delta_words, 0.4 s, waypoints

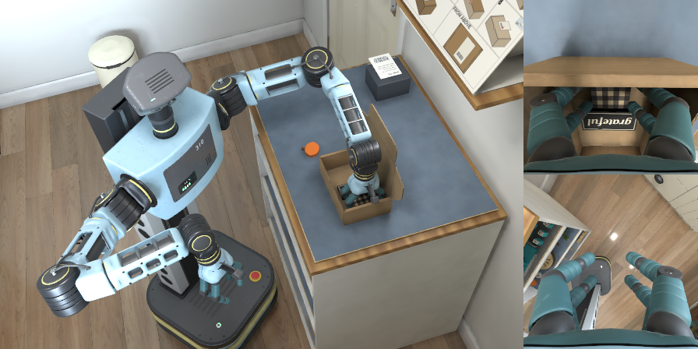R -208 1260 639, 17 98 -12, -57 0 -82, 40, tips 18 -28 131, 19 28 131, -19 28 131, -19 -28 131. L 163 1384 963, 0 100 1, -96 0 -27, 65, tips 18 39 131, 19 -42 132, -19 -35 130, -19 33 129. Base. Camera 1422, -8 78 62, 100 10 0

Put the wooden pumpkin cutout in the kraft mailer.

R right 0t500500500i500500500m500500501r500499500 L left 16 up 94 away 6 tipnear 2 ccw 6 tipright 1 open 4t500503500i500500500m500493501r500510501 B500500500
